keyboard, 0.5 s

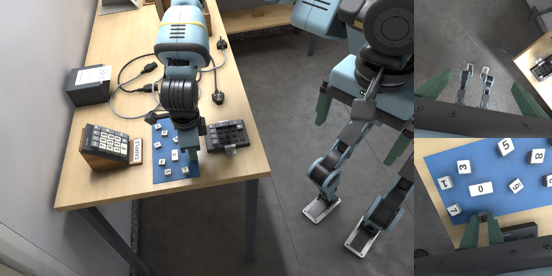R -103 637 483, 0 100 0, -12 0 99, 17. L 198 392 309, 0 100 0, -68 0 73, 110. Base. Camera 663, -8 77 64, 99 10 0

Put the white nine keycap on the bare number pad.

R> d3 r26 w2 q5 x16
